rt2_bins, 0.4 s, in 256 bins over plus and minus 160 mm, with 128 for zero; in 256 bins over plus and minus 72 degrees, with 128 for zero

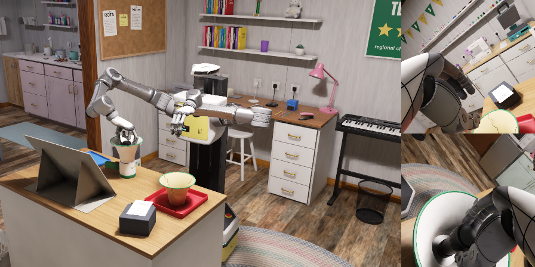R 614 -111 182, 1 0 -100, -39 92 0, 44, tips 14 20 134, 26 80 135, 6 80 135, -11 46 61. L 624 189 299, 49 9 -87, -85 -15 -50, 32, tips 15 -26 134, 25 -75 135, 7 -75 135, -11 -76 131. Base. Camera 2044 1038 881, -84 -43 -33, -46 88 3

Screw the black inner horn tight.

0 128 128 128 128 128 206 132 129 129 128 128 128 128 128 128 128 128 127 134 128 128 128 128 128 128 175 128 128 128 128 128 128 128 128 128 128 128 128 128 128 128
